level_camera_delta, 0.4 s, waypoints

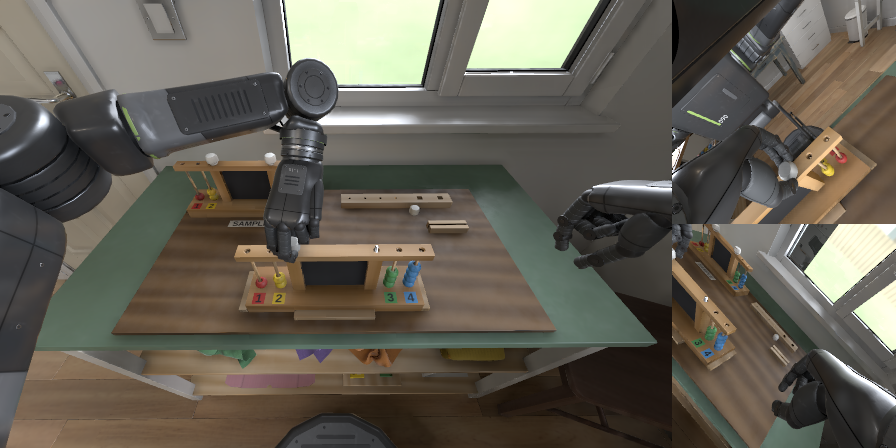R 327 264 201, -1 100 0, -27 -1 96, 5, tips 15 32 125, 16 61 125, 6 44 74, -10 40 66, -21 39 60. L -74 310 254, 0 100 1, 19 0 98, 22, tips 16 -29 125, 25 -65 125, 6 -65 125, -10 -43 56, -22 -42 51. Base. Head 0 37. Camera 488, 0 72 69, 100 0 0

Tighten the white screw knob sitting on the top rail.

R500500500t500500500i499500500m500500500r500500500l501500500 L500500500500474500510t500507500i499493500m500494500r500501502l501501501 B500500500
